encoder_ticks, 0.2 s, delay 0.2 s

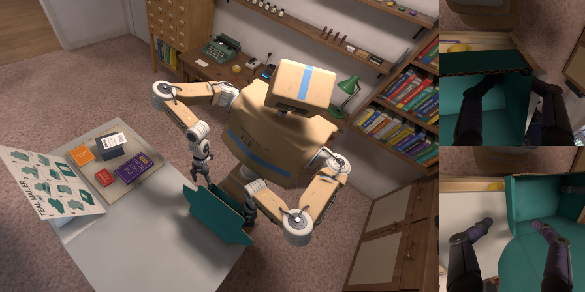R joints 104 27 -105 128 -61 -4 100, 319 -114 1042, 11 27 -96, 0 96 27, 68, tips 0 -43 146, 0 42 147. L joints 88 5 -115 118 -77 -20 117, 282 142 924, 14 9 -99, -8 99 8, 24, tips 0 19 145, 0 -21 145. Torso joints 612. Base. Camera 677 128 1932, -53 -30 -79, -64 75 15
3233,2356,852,3500,1350,1997,3190,68,0,-43,146,0,42,147,3047,2110,740,3395,1172,1823,3383,24,0,19,145,0,-21,145,612,0,0,2048

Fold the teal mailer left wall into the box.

3255,2403,847,3542,1330,2006,3185,77,0,-47,146,0,47,147,3062,2104,715,3397,1199,1830,3383,8,0,4,139,0,2,137,612,0,0,2048
